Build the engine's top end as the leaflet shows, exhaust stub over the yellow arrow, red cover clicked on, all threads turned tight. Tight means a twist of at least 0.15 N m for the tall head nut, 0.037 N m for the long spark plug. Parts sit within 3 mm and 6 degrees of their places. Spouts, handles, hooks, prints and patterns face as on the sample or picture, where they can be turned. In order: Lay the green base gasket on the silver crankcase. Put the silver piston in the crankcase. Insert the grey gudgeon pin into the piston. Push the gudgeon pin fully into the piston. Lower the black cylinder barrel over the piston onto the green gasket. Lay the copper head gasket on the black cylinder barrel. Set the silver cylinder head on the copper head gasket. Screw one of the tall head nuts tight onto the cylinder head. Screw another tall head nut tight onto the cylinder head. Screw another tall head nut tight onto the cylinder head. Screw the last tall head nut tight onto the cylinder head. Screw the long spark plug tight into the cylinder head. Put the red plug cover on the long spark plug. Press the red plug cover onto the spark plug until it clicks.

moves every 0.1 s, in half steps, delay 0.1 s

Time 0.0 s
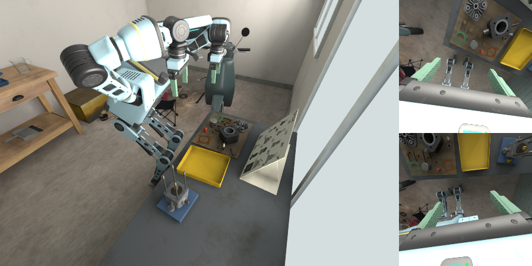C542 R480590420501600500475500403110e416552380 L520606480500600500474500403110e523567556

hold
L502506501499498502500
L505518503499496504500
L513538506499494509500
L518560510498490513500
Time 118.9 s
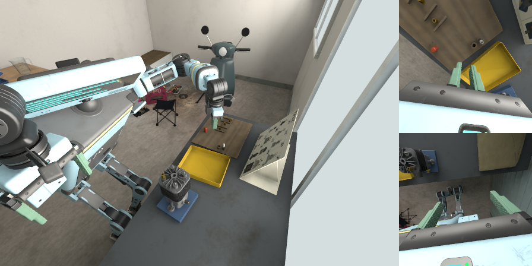C542 R429590300501600500469500405110e363553265 L519646429500600499523499403019e476594492

L540530583503462499500
L540530583503462499500
L538528582500462500500e480512525
L537528581500462500500e485506519
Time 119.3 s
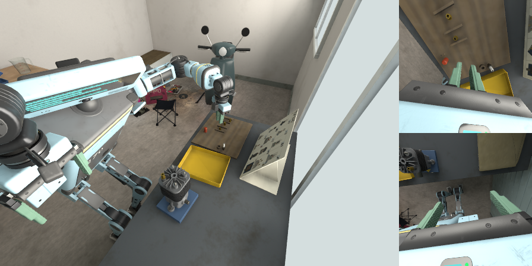C542 R429590300501600500469500405110e363553265 L528653447500600500549500413019e472599499

L536528575501462498500
L533530566501462498500
L528528558500464500500
L526532554500470500500
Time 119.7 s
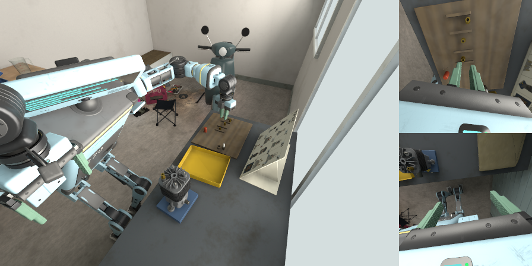C542 R429590300501600500469500405110e363553265 L535659462500600499572499430019e469601502

L523536547501476498500
L515536532501482498500
L508528517500486500500
L503516507
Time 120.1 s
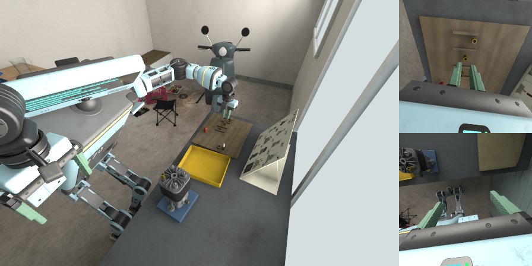C542 R429590300501600500469500405110e363553265 L540666471501600500582499443019e469604503

hold
hold
hold
L500512500500498500500
L500526500
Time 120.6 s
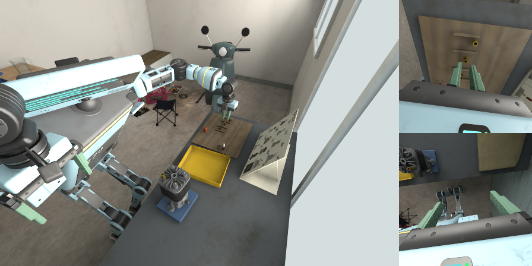C542 R429590300501600500469500405110e363553265 L540668471500600499583499445019e469605503

L502540501
L502544501
L500540500e502504497
L498526499
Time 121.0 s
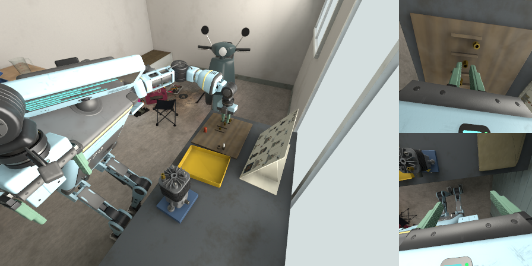C542 R429590300501600500469500405110e363553265 L540675471500600499584500446019e470607502

L500512500
L500506500500498500500
hold
L500498500501500498481
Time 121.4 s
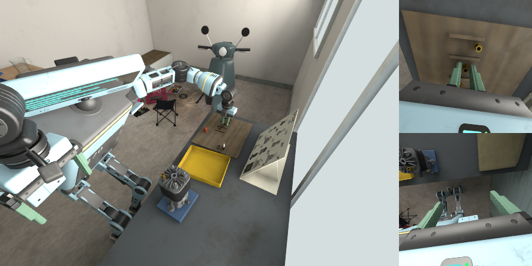C542 R429590300501600500469500405110e363552265 L540679471500600499584499446019e470607501

hold
L500500500500500500500
hold
hold
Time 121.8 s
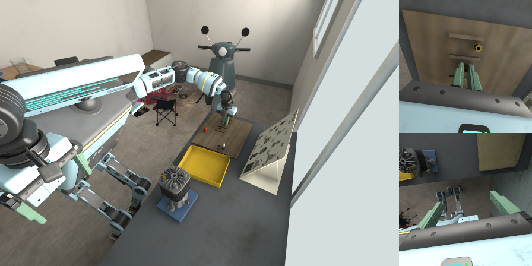C542 R429590300501600500469500405110e363552265 L540679471501600500584499446010e470607502

hold
L500488500
L499474497
L496450488
L488436475
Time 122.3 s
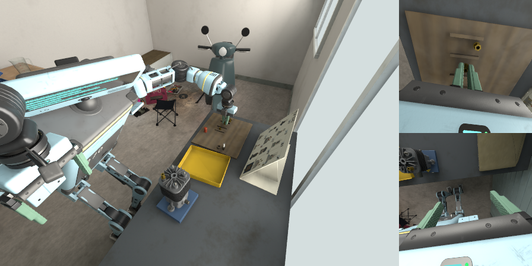C542 R429590300501600500469500405110e363552265 L540676471501600500584499446010e470607502

L479436449
L470446424
L464456410e511478483
L462462406e512476482
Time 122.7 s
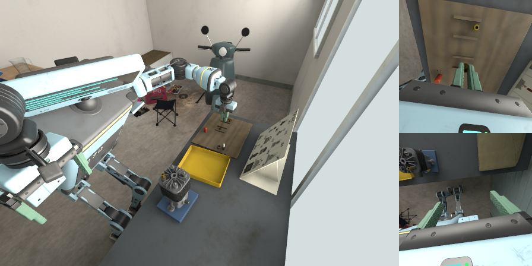C542 R429590300501600500469500405110e363552265 L535663461501600500584499446010e470603502

L462466406e516478477
L462468406e519478472
L461468405499502502500
L461466405
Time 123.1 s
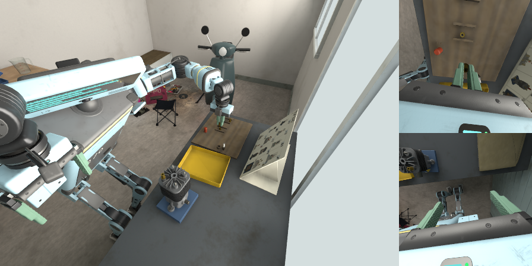C542 R429590300500600500469500405110e363553265 L527656441501600500584499446010e473598497

L462468406
L463468405
L463468405e527470443
L461468405e526468438
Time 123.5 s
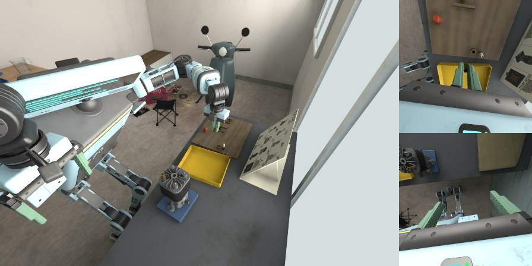C542 R429590300501600500469500405110e363553265 L519649421500600500584500446010e479594487

L462468406e523474438
L462470406e521476434
L462466406e518472428
L462466406e515472425
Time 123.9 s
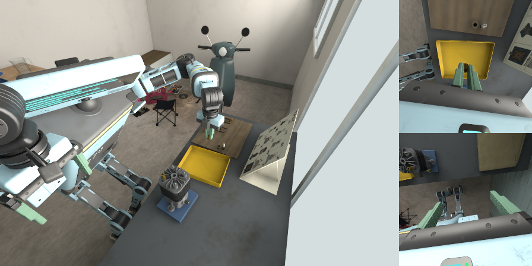C542 R429590300500600500469500405110e363553265 L509641398500600500584500446010e485586469

L462468406e511472420
L462468406
L462468406
L461468405
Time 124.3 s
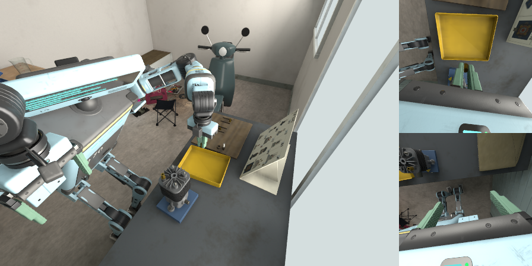C542 R429590300501600500469500405110e363552265 L502635380500600500584500446010e487582456

L461468405
L464468408500502500500e485476412
L465470416
L469474425
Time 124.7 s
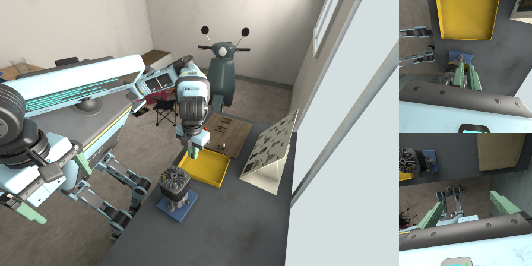C542 R429590300500600500469500405110e363552265 L493627357500600500583500445010e484576432

L478482447498500499500
L487488467
L496494485
hold
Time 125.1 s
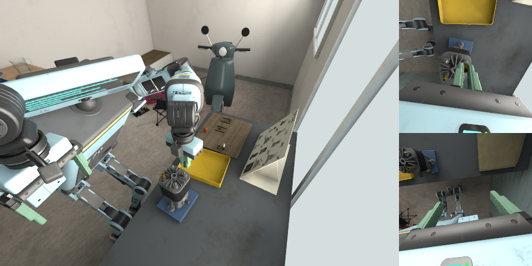C542 R429590300501600500469500405110e363552265 L489624348500600500583500445010e482575424

L500500500
hold
L500502500
L498510496
L495520494
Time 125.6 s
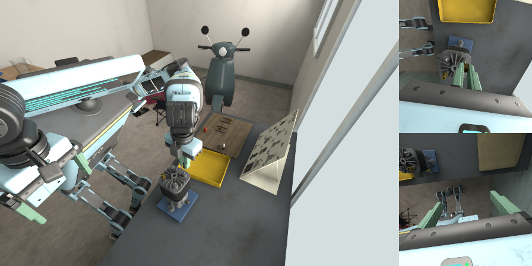C542 R429590300501600500469500405110e363553265 L488624347500600500583499445010e482575424

L495524494
L498522496
L500518500
L500514500
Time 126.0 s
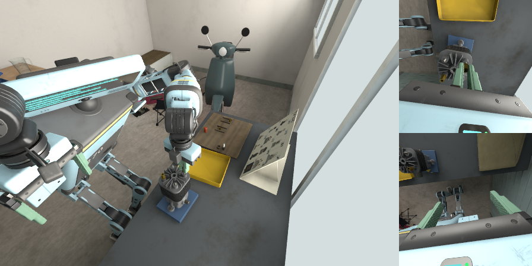C542 R429590300501600500469500405110e363553265 L488628346500600500583500445010e483577423

L500512500
L500512500
hold
L500502500
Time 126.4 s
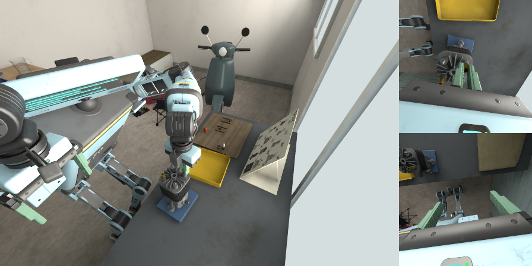C542 R429590300501600500469500405110e363553265 L488631346500600500583500445010e483579423

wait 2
L500500500500504500500
L500500500500514500500e498496499
L500500500500546500500
L500500500500580500500
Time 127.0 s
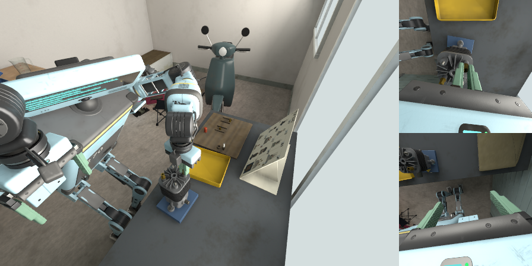C542 R429590300501600500469500405110e363552265 L488631346500600500581499441010e483579423

L500500500500600500500e507518500
L500500500500604500500
L500500500500606500500
L500500500500608500500e505516496
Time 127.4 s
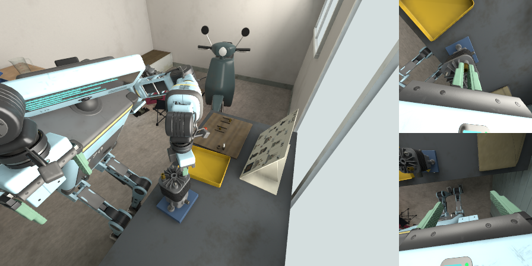C542 R429590300501600500469500405110e363552265 L488631346500600500527499404010e485582423

L500500500500608500500
L500500500500608500500e503512495
L500500500500608500500
L500500500500608500500
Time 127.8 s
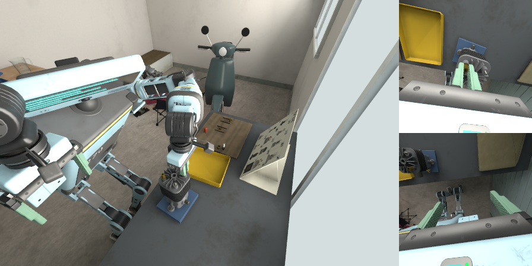C542 R429590300501600500469500405110e363553265 L488631346500600500449500414010e486586423

L500500500500610500500e503514495
L500500500500610500500
L500500500500608500500e501506498
L502500501500608500500
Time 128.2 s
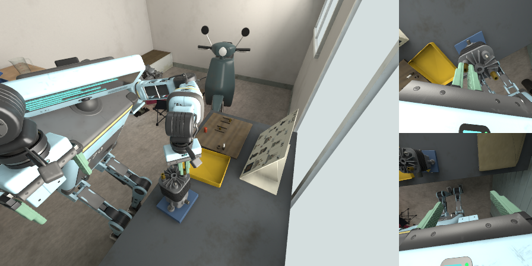C542 R429590300501600500469500405110e363553265 L488631346500600500403500477010e487589422

L502500501500608500500
L502500501500608500500
L502500501500608500500e502508501
L502500501500608500500
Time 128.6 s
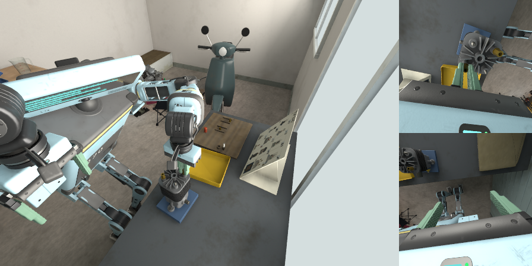C542 R429590300501600500469500405110e363553265 L487631346500600500416500554010e487592422

L502500501500608500500
L502500501500608500500e501508498
L502500501500608500500
L502500501500608500500e500500500
